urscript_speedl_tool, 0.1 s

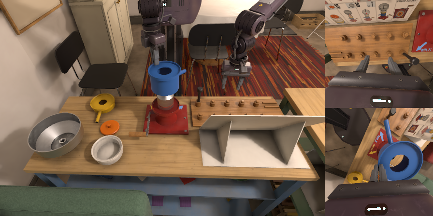R -45 396 676, 3 100 -5, 54 -6 -84, 3. L 294 531 662, 0 100 0, -98 0 19, 55. Base. Camera 691, -3 70 71, 100 4 0

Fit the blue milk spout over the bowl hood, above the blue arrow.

speedl(in_tool([0.001, -0.011, 0.175, 0.00, 0.00, 0.00]), a=5) # right
rq_move(255) # right
speedl(in_tool([0.000, 0.000, 0.000, 0.00, 0.00, 0.00]), a=5) # left
rq_move(128) # left
set_base([0.000, 0.000, 0.00])
